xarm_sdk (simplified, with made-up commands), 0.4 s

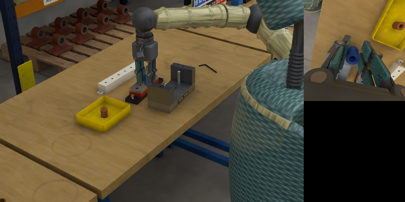R 672 -2 167, 0 1 -100, 94 33 0, 27. Base. Camera -605 1041 1051, 66 -55 -51, -65 -76 -3
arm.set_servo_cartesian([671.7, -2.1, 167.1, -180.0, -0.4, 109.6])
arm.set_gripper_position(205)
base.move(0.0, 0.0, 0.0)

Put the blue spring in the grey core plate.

arm.set_servo_cartesian([695.5, -99.4, 167.7, -179.9, -0.1, 109.6])
arm.set_gripper_position(162)
